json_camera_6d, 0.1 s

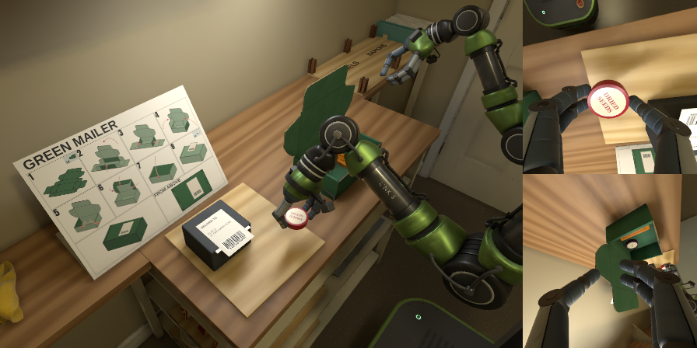R 379 -294 1043, -65 67 36, 28 65 -70, 27, tips 0 -23 145, 12 22 146, -12 21 146. L 81 101 819, -6 68 73, -85 36 -40, 51, tips 0 34 145, 12 -34 147, -12 -35 147. Base. Camera 720, 1 -73 -68
{"right": {"position": [0.379, -0.294, 1.043], "rotation": [0.708, 0.350, 0.614, 0.285, 0.654, -0.701], "gripper": 0.027, "thumb": [0.000, -0.023, 0.145], "index": [0.012, 0.022, 0.146], "middle": [-0.012, 0.021, 0.146]}, "left": {"position": [0.081, 0.101, 0.819], "rotation": [0.532, 0.637, -0.558, -0.845, 0.356, -0.399], "gripper": 0.051, "thumb": [0.000, 0.034, 0.145], "index": [0.012, -0.034, 0.147], "middle": [-0.012, -0.035, 0.147]}, "base": [0.000, 0.000, 0.000]}

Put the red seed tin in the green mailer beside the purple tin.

{"right": {"position": [0.379, -0.294, 1.043], "rotation": [0.707, 0.350, 0.615, 0.285, 0.655, -0.700], "gripper": 0.027, "thumb": [0.000, -0.023, 0.145], "index": [0.012, 0.022, 0.146], "middle": [-0.012, 0.021, 0.146]}, "left": {"position": [0.104, 0.039, 0.831], "rotation": [0.569, 0.666, -0.482, -0.816, 0.384, -0.433], "gripper": 0.036, "thumb": [0.000, 0.025, 0.143], "index": [0.012, -0.029, 0.146], "middle": [-0.012, -0.026, 0.146]}, "base": [0.000, 0.000, 0.000]}
